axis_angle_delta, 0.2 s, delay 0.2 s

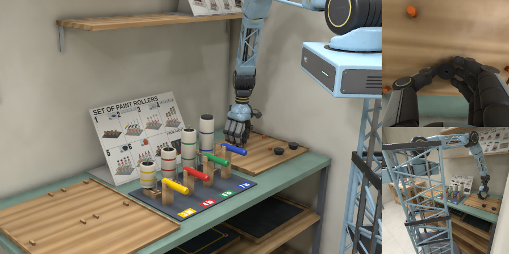R 277 -685 42, 0 0 -100, 70 71 0, 41, tips 0 -30 175, 30 26 177, 0 34 179, -30 25 177. Base. Camera 507 1262 750, 0 -95 -32, -100 0 1

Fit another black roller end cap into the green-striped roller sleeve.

position: 0.2 0.2 2.0; gripper: 2.6; thumb: 0.0 0.2 0.0; index: 0.0 0.2 0.1; middle: 0.0 -0.7 -0.1; ring: 0.0 0.2 0.1
base: 0.0 0.0 0.0
